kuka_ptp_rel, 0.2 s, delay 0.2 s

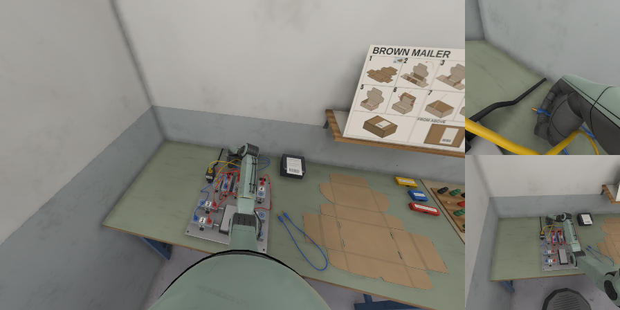R joints 1 32 72 25 -71 -8, 767 110 -2, -7 33 -94, 98 21 0, 0, tips 22 41 129, 25 67 131, 8 53 85, -14 48 75. Torso joints 634. Base. Head 7 46. Camera 110 9 755, 69 8 -72, 11 -99 0

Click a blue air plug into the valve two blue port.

SET_thumb({thumb_x 0.0, thumb_y 0.1, thumb_z 0.0})
SET_index({index_x 0.0, index_y -1.0, index_z -0.1})
SET_middle({middle_x 0.0, middle_y -0.1, middle_z -2.7})
SET_ring({ring_x 0.0, ring_y 1.1, ring_z -2.9})
